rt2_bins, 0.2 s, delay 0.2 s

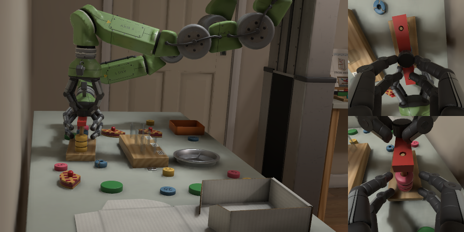R 595 -32 49, 15 84 -52, 98 -18 0, 48, tips 18 -32 146, 18 32 147, -18 32 147, -18 -32 146. L 598 19 130, 0 0 -100, 94 -34 0, 27, tips 19 21 147, 18 -22 146, -18 -14 145, -18 14 145. Base. Camera 778 1387 418, -31 -93 -21, -95 30 7

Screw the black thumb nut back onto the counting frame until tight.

0 128 128 128 128 128 128 159 128 128 128 128 128 128 128 128 128 128 128 128 126 129 128 128 128 94 198 128 131 129 128 125 129 128 129 128 128 127 128 128 128 128
